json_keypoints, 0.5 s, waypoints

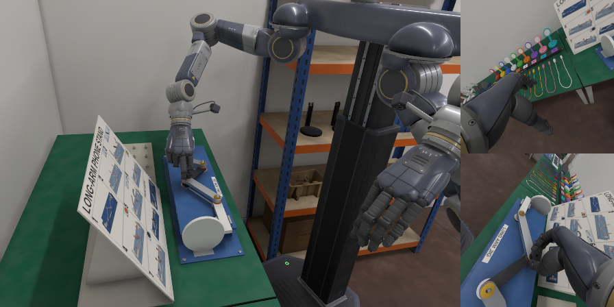R 446 -153 97, -1 0 -100, 39 92 0, 19, tips 15 28 124, 24 61 125, 7 64 126, -10 41 56, -22 42 51. L 337 398 279, 0 0 -100, -100 0 0, 96, tips 15 12 123, 21 -106 124, 4 -106 125, -13 -107 122, -28 -104 102. Base. Camera 781 628 613, -47 -75 -47, -87 50 6
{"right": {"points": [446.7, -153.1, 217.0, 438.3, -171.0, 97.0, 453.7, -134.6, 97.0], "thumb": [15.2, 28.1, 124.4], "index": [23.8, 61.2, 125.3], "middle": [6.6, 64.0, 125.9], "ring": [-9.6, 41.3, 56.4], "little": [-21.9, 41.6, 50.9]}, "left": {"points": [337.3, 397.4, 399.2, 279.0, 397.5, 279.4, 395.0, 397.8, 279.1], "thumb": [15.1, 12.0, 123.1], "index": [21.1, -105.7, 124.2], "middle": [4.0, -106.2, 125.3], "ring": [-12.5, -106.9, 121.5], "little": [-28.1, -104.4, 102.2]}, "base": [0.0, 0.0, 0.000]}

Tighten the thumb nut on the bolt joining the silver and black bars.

{"right": {"points": [446.3, -152.5, 216.4, 439.6, -175.4, 96.6, 451.6, -130.8, 96.3], "thumb": [15.3, 23.7, 124.7], "index": [24.1, 64.9, 125.1], "middle": [6.6, 67.6, 125.9], "ring": [-9.7, 40.7, 56.8], "little": [-22.0, 40.7, 51.8]}, "left": {"points": [337.6, 397.6, 399.1, 279.2, 397.8, 279.3, 395.2, 398.0, 278.9]}, "base": [0.2, -0.2, 0.000]}
